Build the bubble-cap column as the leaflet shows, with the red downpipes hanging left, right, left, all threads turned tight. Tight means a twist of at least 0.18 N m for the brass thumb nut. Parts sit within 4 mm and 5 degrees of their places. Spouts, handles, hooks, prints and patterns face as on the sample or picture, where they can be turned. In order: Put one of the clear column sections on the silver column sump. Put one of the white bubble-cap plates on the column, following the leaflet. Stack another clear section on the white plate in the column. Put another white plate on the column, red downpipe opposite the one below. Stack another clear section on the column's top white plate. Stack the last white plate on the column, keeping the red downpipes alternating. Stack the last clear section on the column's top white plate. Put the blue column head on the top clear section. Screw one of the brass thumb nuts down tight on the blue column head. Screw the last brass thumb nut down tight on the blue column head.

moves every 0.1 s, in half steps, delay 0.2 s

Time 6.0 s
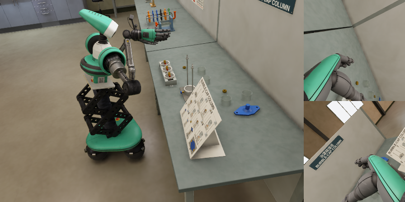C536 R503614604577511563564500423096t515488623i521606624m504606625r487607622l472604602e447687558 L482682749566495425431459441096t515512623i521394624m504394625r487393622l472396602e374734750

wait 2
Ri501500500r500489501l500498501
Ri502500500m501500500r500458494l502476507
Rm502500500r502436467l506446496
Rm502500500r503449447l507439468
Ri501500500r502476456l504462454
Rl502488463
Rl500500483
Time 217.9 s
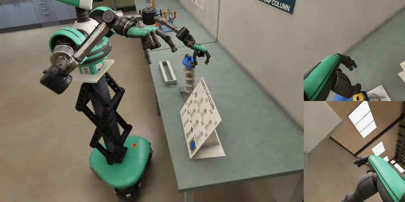C536 R498583439538585463580450468096t515490623i524603625m506603625r490540566l478539559e391602450 L556661571501600500401501489045t518476624i524416626m506416626r490459566l478461560e484601640

L484502541t496516500
L506502545t492512500
L527502534t491505500
L539502515t491498500
L539500491t493493500
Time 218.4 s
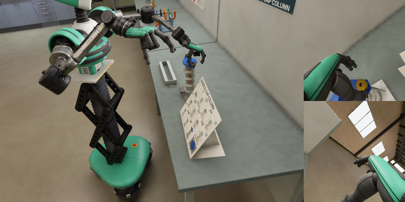C536 R497583439538585463580450468096t515490623i524603625m506603625r490540566l478539559e391602450 L553662578501600500401501489070t519501624i524416626m506416626r490459566l478461560e482602647

L531500473t497490500
L511498461t502490500
L492498455t507491501
L471500463t511496501
L458502476t514504502e500492504
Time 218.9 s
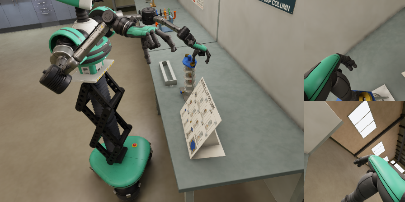C536 R497583440538585463580450468096t515490623i524603625m506603625r490540566l478539559e391602450 L559662575501600500401501489053t504484623i524416626m506416626r490459566l478461560e483603641

L454504498t514512502
L458506516t509520502
L472506522t500524502
L487504517t495520500
Lt494512500
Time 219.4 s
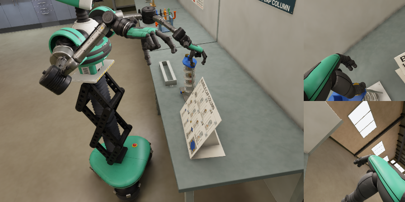C536 R497583438538585463580450467096t515490623i524603625m506603625r490540566l478539559e391602449 L551662573501600500401501489058t525489624i524416626m506416626r490459566l478461560e483601645

Lt493499500
Lt494493500
Lt496492500
hold
L498498498t500495500
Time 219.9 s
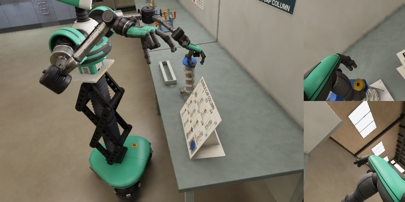C536 R497583439538585463580450468096t515490623i524603625m506603625r490540566l478539559e391602450 L551662574501600500401501489063t515495624i524416626m506416626r490459566l478461560e482601646

L500498498t500495500
Lt500495500
Lt501495500
hold
Lt501494500
L502500500
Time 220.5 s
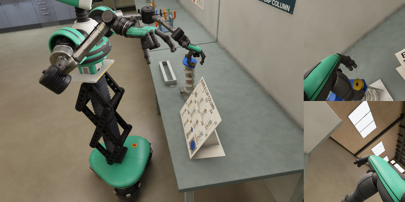C536 R497583439538585463580450468096t515490623i524603625m506603625r490540566l478539559e391602450 L551662574501600500401501489062t514493624i524416626m506416626r490459566l478461560e483601645

Lt502494500
L505500506
L510500521t502493501
L522500528
L536500525t499491500
L543500508t499488500
L541500486t503485500
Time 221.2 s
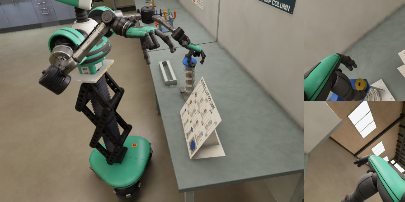C536 R497583439538585463580450468096t515490623i524603625m506603625r490540566l478539559e391602450 L553662577501600500401501489066t515497625i524416626m506416626r490459566l478461560e482602647

L525500464
L504498454t506495500
L480498456t505501500
L461498466t502505500e501494494
L453500490t499507500e499488512
